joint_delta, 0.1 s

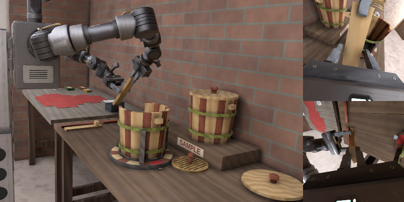R joints 109 24 -112 94 -36 39 -24, 523 -34 1115, -23 61 -76, 27 -71 -65, 16. L joints 78 44 -99 122 -11 -13 -103, 498 33 1046, 32 -85 -41, -94 -35 0, 63. Torso joints 791. Base. Camera -69 -1456 1311, 44 88 -20, 90 -44 6

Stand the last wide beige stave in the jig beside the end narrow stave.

R511500499508493497502484 L502513501510498502503500
